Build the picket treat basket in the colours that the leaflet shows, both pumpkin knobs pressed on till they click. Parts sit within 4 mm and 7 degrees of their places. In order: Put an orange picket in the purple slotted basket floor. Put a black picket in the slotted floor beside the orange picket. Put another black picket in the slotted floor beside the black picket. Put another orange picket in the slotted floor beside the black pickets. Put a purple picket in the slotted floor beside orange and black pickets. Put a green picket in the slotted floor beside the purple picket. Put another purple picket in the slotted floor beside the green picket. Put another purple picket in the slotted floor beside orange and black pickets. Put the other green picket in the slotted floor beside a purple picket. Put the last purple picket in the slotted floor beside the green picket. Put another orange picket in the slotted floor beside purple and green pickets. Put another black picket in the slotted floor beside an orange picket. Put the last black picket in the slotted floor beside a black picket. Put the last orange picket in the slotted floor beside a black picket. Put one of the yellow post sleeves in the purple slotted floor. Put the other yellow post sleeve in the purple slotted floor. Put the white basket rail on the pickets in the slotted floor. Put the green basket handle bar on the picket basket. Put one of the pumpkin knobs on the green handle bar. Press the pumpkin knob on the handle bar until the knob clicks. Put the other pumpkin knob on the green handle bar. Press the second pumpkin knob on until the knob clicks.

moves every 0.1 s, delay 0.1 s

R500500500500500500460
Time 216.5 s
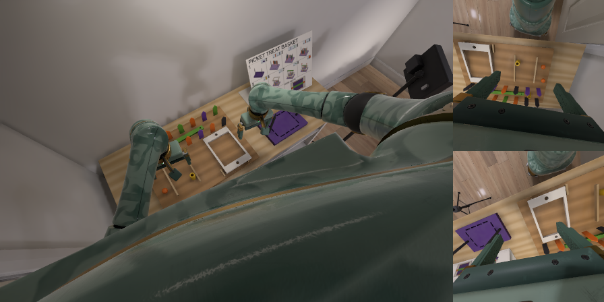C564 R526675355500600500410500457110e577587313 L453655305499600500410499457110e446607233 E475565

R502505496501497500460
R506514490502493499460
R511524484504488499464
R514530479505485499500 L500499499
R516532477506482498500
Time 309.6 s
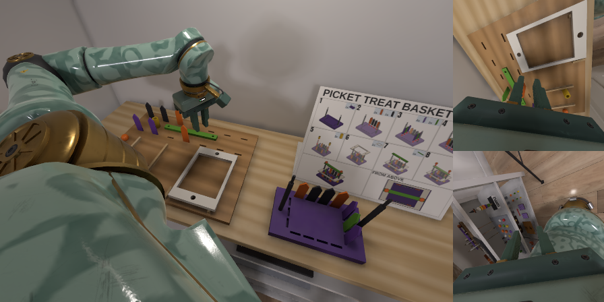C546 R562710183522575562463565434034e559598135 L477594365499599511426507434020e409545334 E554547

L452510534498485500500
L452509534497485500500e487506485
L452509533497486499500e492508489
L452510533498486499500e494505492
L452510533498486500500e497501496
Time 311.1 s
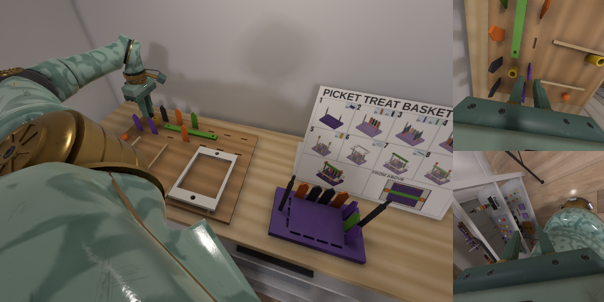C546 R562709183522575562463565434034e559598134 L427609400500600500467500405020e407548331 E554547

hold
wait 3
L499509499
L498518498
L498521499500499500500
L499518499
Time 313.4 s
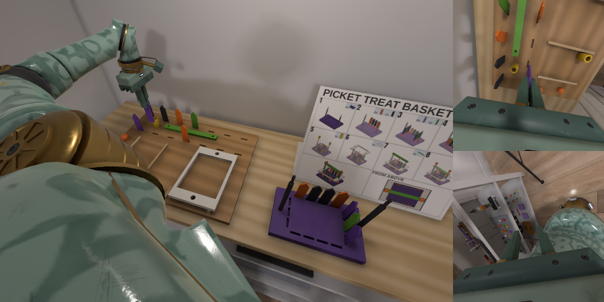C546 R562709183522575562463565434034e559598134 L430594397500600500464500407004e405545329 E554547

L540473475500514500500
L547483471499517500500e500497499
L549488469499518500500e503500504
L549489469499519500500e506500506
L549490468499519499500
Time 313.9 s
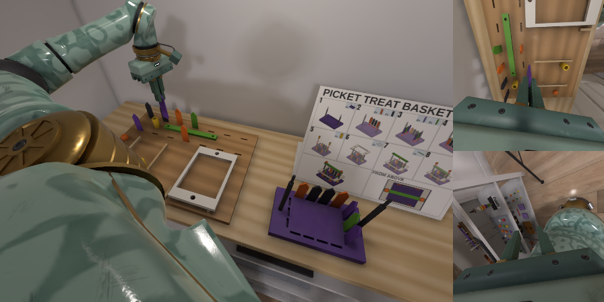C546 R562709183522575562463565434034e559597134 L452584383499600501439500421004e405543330 E554547

L550490468499518499500
L550490468499518499500
L549489469499519500500
L549490469499519500500
L549490468499518500500
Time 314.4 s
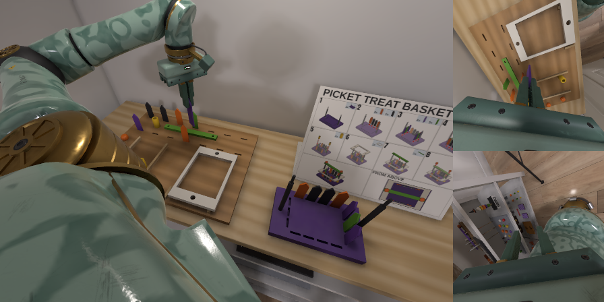C546 R562709183522575562463565434034e559597134 L478578367499600501417500445004e414540338 E554547

L549489468499518499500
L549489468499518499500
L549490469499519499500
Re499500500 L549490469500519500500e543483520
L550490469500518500500
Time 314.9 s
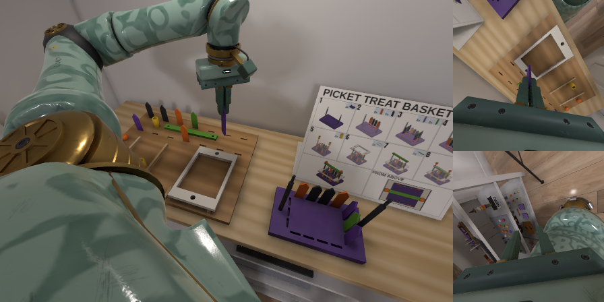C546 R562709183522575562463565434034e559598134 L503573351500600500403500474004e433534349 E554547

L550489468500518499500
L549491468499519499500
L549492469499519499500
L550494469499518500500
L550496468499518500500
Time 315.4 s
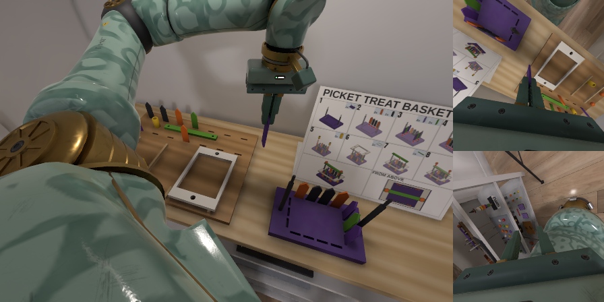C546 R562709183522575562463565434034e559598134 L529568335500600500400500507004e460526354 E554547

L549500468499518499500
L542512473500516499500
L533528479500512499500
L519544488500507499500
L507553495
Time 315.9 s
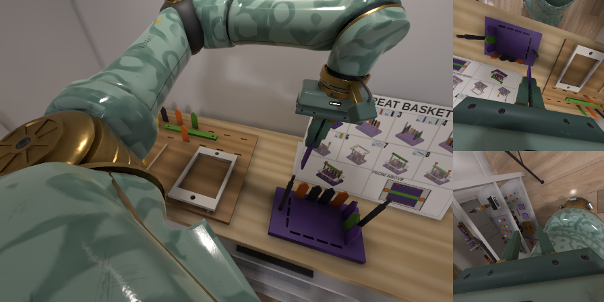C546 R562709183522575562463565434034e558598134 L547578323500600500405500530004e482528353 E554547

L500557499
L499557499
L499550499
L499541499
L499528500
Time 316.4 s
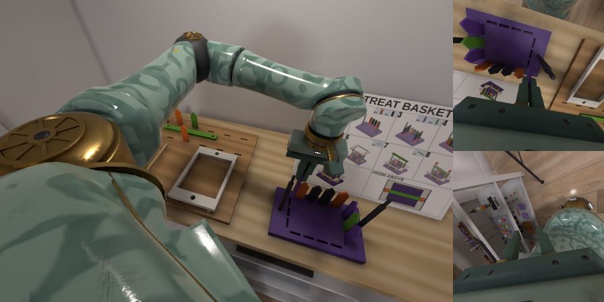C546 R562709183522575562463565434034e558598134 L548605323500600500405500530004e482543353 E554547

L499517500
L500510500
L500506500
hold
L500500500
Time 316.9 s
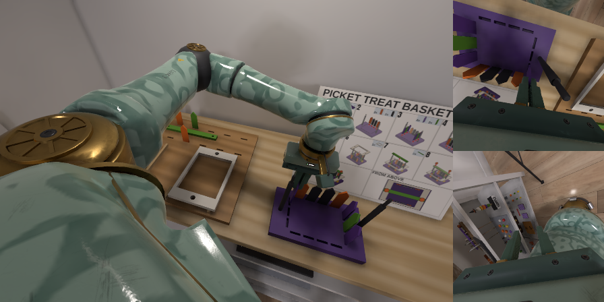C546 R562709183522575562463565434034e558598134 L548611323500600500405500530004e483546353 E554547

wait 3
L499504500
L499508500500501500500
L499509500
L500507500
L500509499
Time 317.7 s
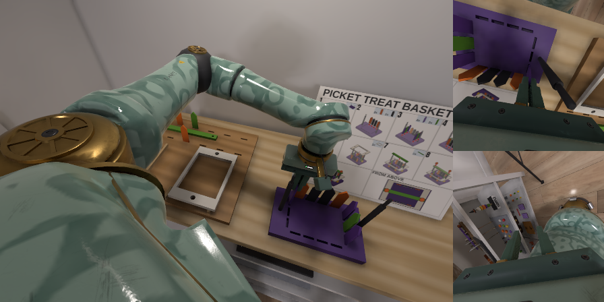C546 R562709183522575562463565434034e558598134 L548614323500600500405500531004e483547353 E554547

L500510499500500501500
L500507500
L500503500500500501500
hold
hold
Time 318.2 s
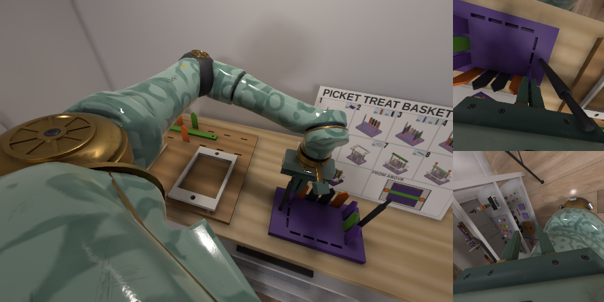C546 R562709183522575562463565434034e558598134 L548617323499600500405499531004e484548352 E554547

hold
hold
hold
hold
L500501500500500500510
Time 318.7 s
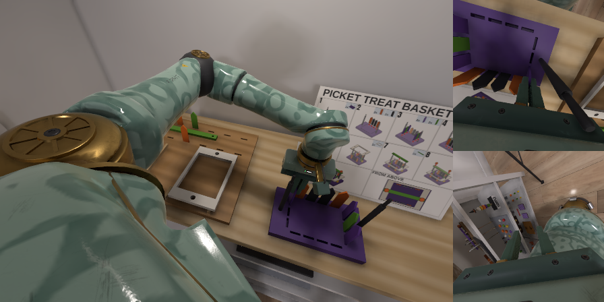C546 R562709183522575562463565434034e558598134 L548617323499600500405499531004e484548352 E554547

L500501500500500500509
hold
hold
L500497499
L501490499
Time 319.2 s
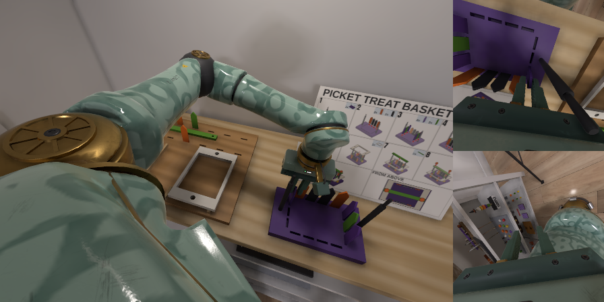C546 R562709183522575562463565434034e558598134 L548617323499600500405499531013e484548352 E554547

L502479499
L502465500
L501454500
L500447500
L498447502501498501507
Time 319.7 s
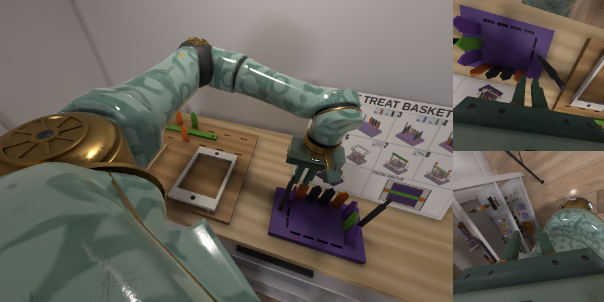C546 R562709183522575562463565434034e558598134 L549601323500600500405499531013e484538353 E554547

L489456512502493502500
L479469523504489503500
L470485531506485503500
L467496535508483504500
L466501536508482504500
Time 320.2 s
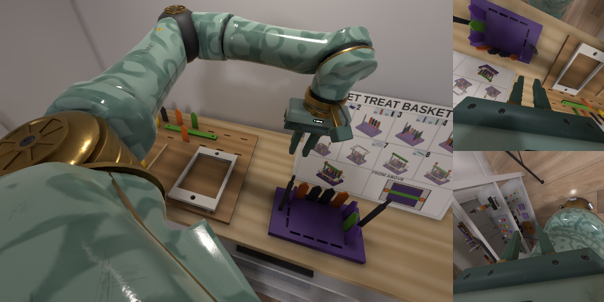C546 R562709183522575562463565434034e558598134 L539585333496600507401495514020e473529355 E554547

L466502536508482504500
L465504536508481504500
L466505536508481504500
L466506536508482504500
L466507537508482504500
